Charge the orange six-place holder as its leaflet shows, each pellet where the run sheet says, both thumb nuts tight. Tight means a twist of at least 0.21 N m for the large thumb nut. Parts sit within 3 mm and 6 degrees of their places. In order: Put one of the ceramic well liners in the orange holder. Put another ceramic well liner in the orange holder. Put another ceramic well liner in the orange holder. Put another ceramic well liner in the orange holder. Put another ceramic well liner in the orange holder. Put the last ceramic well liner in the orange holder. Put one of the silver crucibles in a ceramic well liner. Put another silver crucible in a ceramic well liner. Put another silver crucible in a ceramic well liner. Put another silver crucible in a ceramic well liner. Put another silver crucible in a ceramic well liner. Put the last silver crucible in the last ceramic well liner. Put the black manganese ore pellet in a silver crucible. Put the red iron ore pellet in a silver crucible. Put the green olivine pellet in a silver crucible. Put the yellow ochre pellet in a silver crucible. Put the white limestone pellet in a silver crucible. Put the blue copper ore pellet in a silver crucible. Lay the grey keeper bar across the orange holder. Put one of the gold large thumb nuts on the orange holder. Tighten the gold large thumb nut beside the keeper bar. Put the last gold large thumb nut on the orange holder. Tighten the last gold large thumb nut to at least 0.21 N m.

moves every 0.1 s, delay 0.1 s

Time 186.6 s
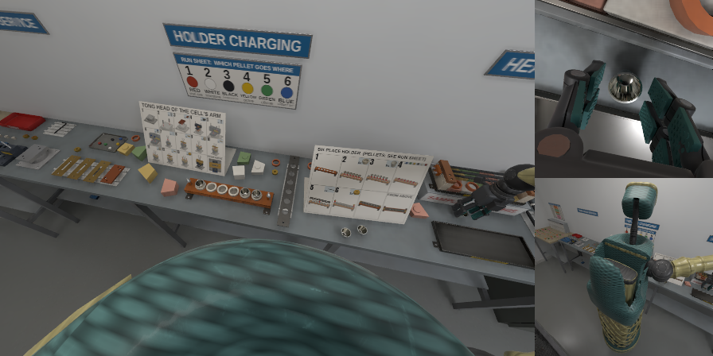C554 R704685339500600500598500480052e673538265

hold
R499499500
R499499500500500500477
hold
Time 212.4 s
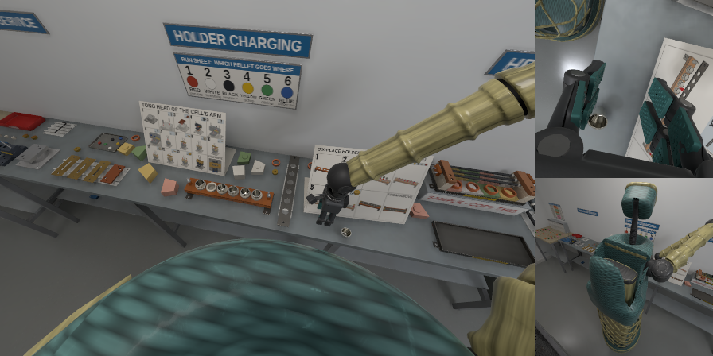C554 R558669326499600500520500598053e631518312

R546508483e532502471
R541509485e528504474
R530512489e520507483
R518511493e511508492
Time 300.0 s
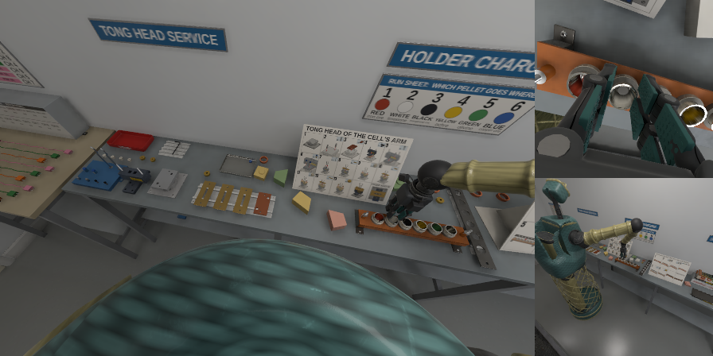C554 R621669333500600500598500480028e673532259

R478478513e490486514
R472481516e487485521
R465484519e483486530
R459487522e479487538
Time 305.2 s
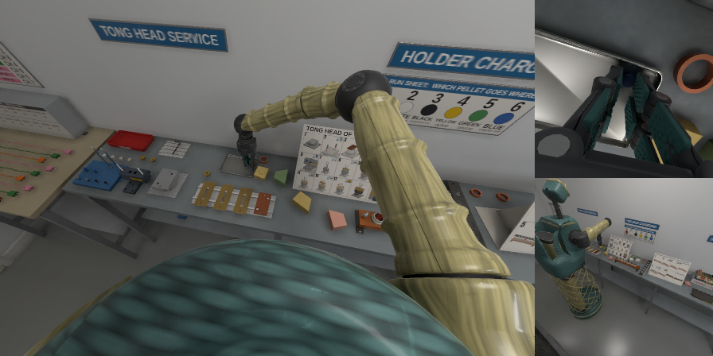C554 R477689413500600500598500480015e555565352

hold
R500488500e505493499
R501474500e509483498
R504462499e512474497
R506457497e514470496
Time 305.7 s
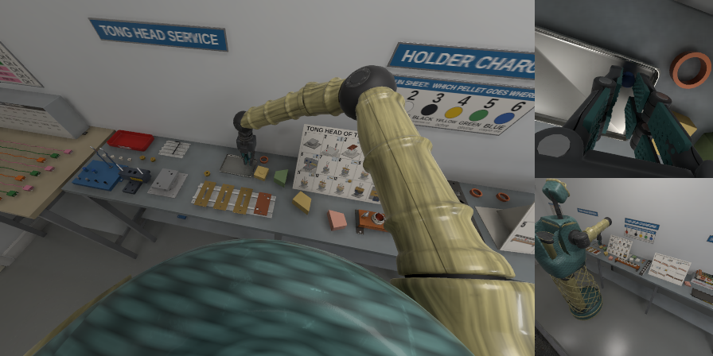C554 R478682412500600500598500480015e558558351

R508458496e516470495
R512462495e516470494
R516465493e519471493
R519467490e523473492
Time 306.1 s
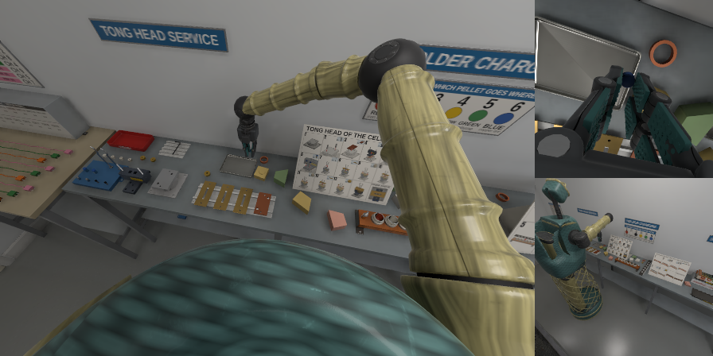C554 R481666411500600500598500480015e564548349

R523472488e526476491
R526477488e528478490
R530482486e528480490
R533487484e530482489
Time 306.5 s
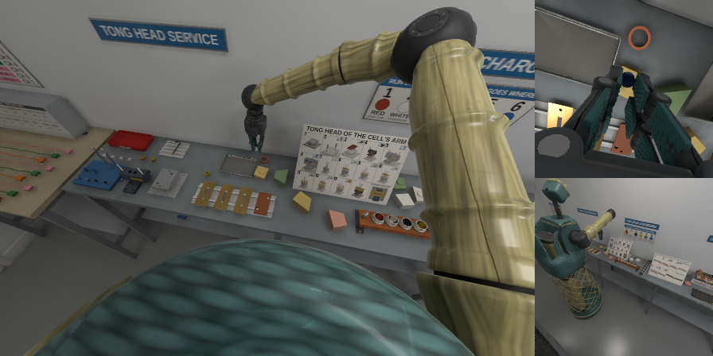C554 R491654406500600501598500480015e575537346

R536492482e533484487
R539496481e535486486
R544499479e538488485
R547502477e540489483
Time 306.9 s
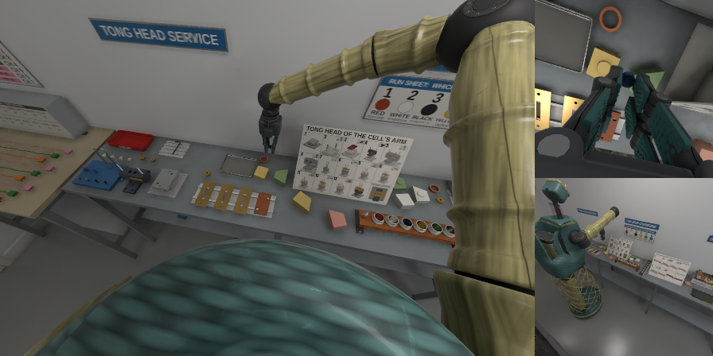C554 R508650397500600501598500480015e593528338

R549504475e541491481
R550504475e540492479
R550504475e539492478
R549504475e539493477
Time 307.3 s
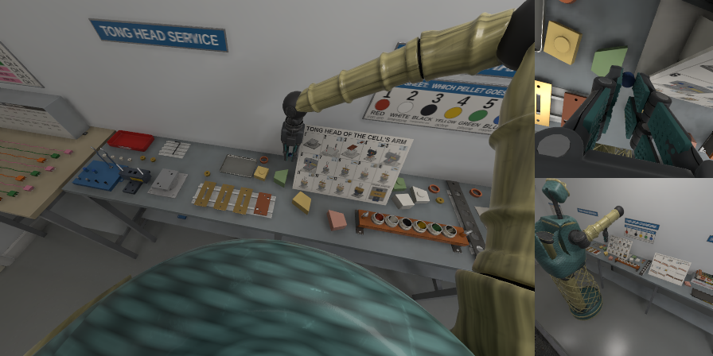C554 R529651386500600501598501480015e611524329

R549504475e539495475
R550504475e538496473
R550504476e538497472
R550504475e537498471
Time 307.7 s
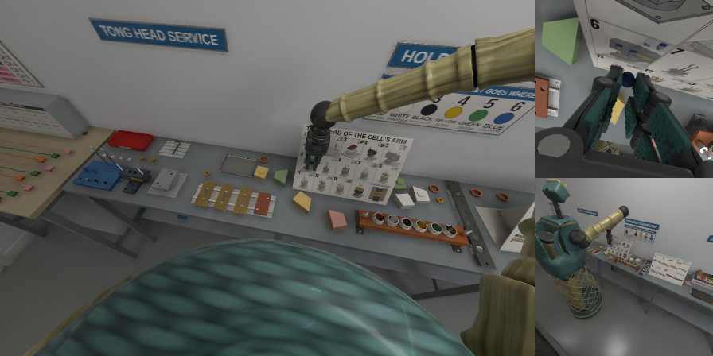C554 R551653376500600501598501480015e628522317

R549504475e536499469
R549504475e536500466
R550504475e535501465
R550504475e534502463
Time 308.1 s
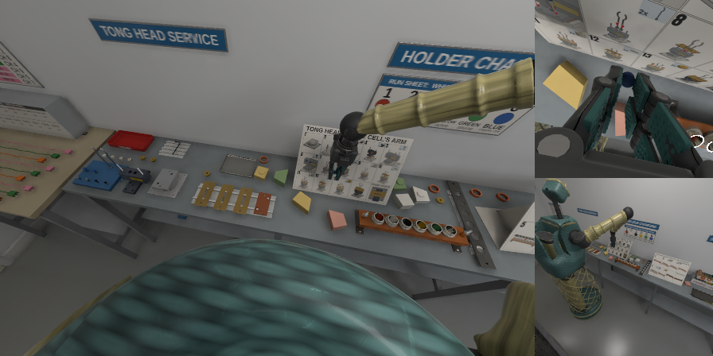C554 R572655365499600501598501480015e644522302

R549504474e533502461
R549504475e531503460
R549504475e530506459
R549504475499500499500e529508457
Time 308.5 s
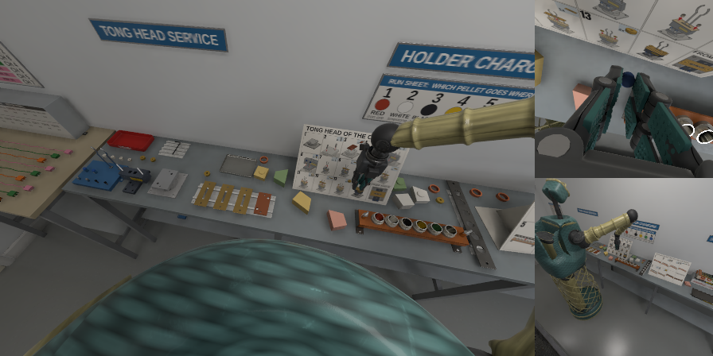C554 R594657354499600501598501480015e659524284

R549504475e528509455
R549504475e526508453
R549504475e524511452
R549503475e522513451
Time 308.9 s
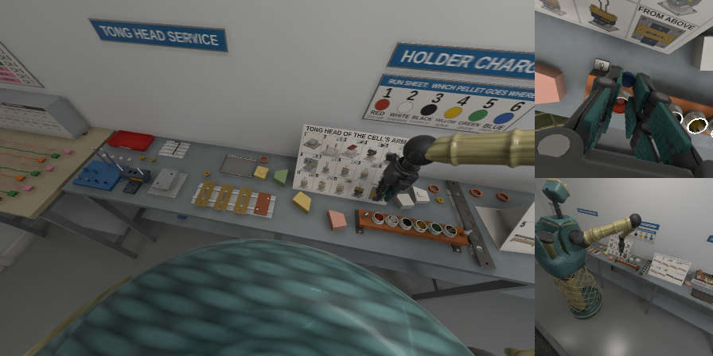C554 R612659345499600501598501480015e668527269

R550503475e520515450
R549504475e518516450
R549504475e515518450
R549503475e513521449
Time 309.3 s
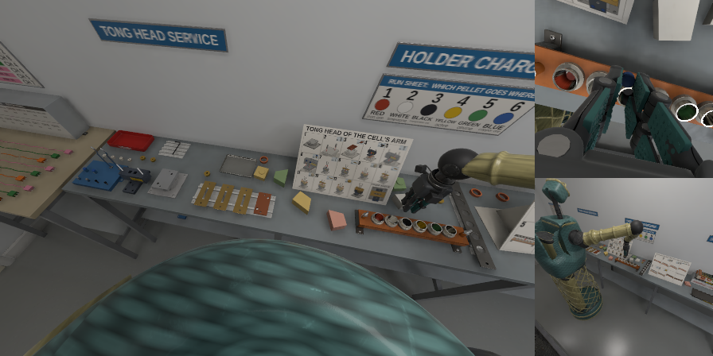C554 R636662332499600501598501480015e679537240

R550503475499501499500e512526447
R549503475e509528450
R544504478e506528456
R537504481499500499500e503527465
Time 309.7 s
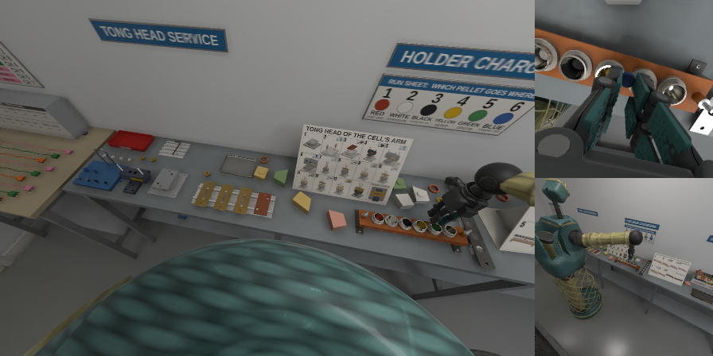C554 R655663323499600501598501480015e683546222

R532508484e502525472
R526514487e501521481
R519517491e501514491
R510518495
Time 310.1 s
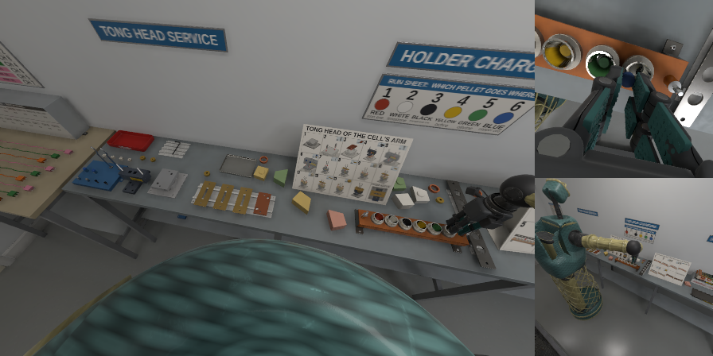C554 R670668316500600500598500480015e683559208

R504513498
R500507499
hold
hold
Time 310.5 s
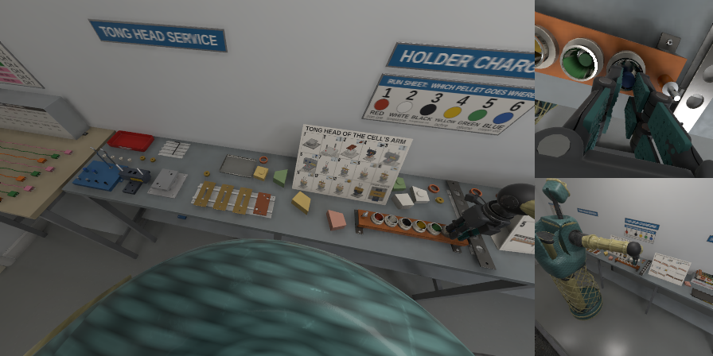C554 R671674315500600500598500480015e683560209

hold
R499499501
hold
hold
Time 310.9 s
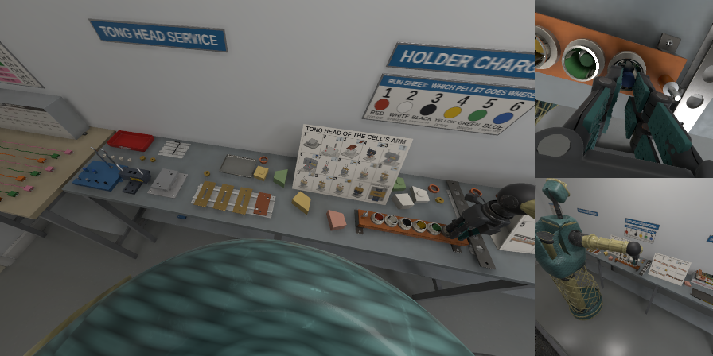C554 R672673315500600500598500480015e684559209

R499500500500500500513
R498500501
hold
hold
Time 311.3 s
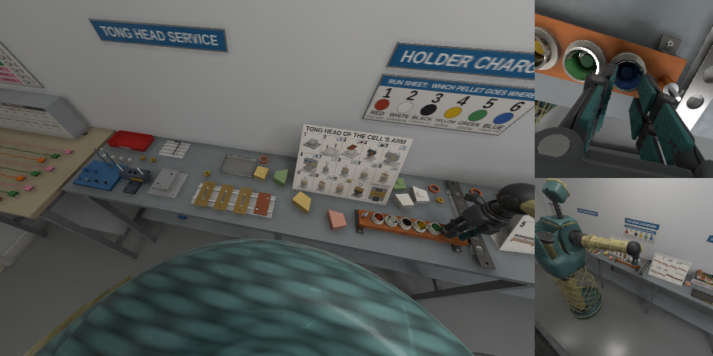C554 R671674315500600500598500480028e684559210

hold
hold
hold
hold
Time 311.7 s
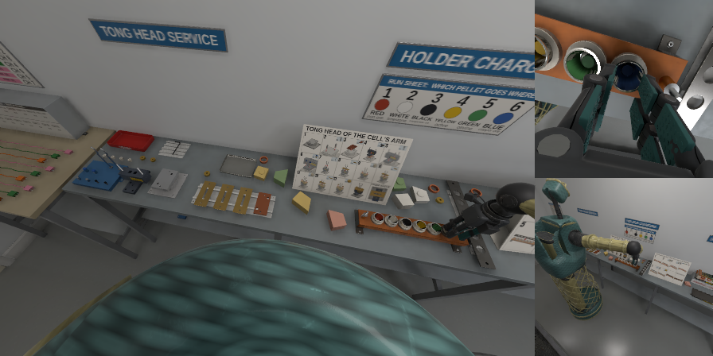C554 R672673315500600500598500480028e684559210

hold
R501490500
R502480501500500500503e499494493
R507477505e498487500
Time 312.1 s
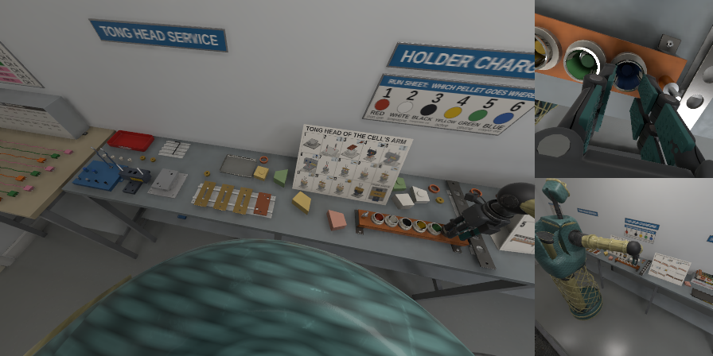C554 R672671315500600500598500480029e684558208

R512481508500500500506e499489503
R518490511
R524496515500500500510
R531505517e497473534
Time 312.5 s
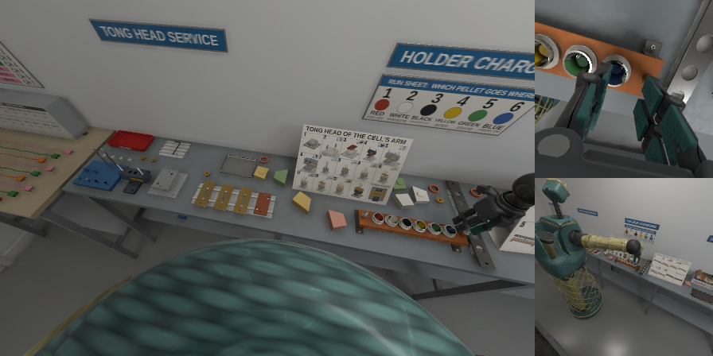C554 R679665319500600500598500480041e684554212

R536509521500500500510e497475541
R539510524
R538511524501499500506
R537511522
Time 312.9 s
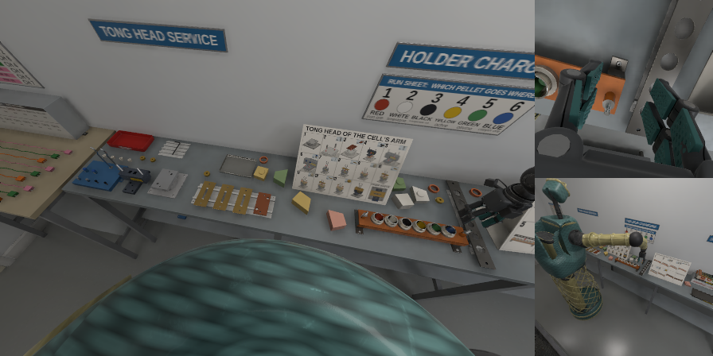C554 R694669328499600499598501480060e682547230

R535512520
R527511516
R518510511
R509505504
